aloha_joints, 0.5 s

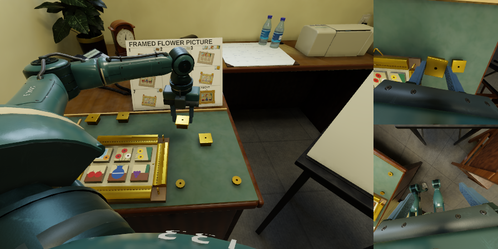R joints 115 50 -92 117 -68 98 -112, 373 -185 1047, 0 0 -100, 0 -100 0, 110. L joints 73 63 -77 97 82 -88 64, 465 350 859, 1 0 -100, 51 -86 1, 47. Torso joints 340. Base. Head 37 43. Camera 95 50 1274, 58 44 -68, 61 -80 0
[1.274, 1.106, -1.338, 1.699, 1.429, -1.544, 1.114, 0.43, 2.015, 0.868, -1.614, 2.034, -1.179, 1.705, -1.956, 1.00, 0.340, 0.000, 0.000, 0.000, 0.650, 0.750]

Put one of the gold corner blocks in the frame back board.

[1.190, 1.348, -1.326, 1.921, 1.452, -1.479, 1.241, 0.34, 2.015, 0.868, -1.615, 2.033, -1.180, 1.705, -1.956, 1.00, 0.340, 0.000, 0.000, 0.000, 0.648, 0.750]
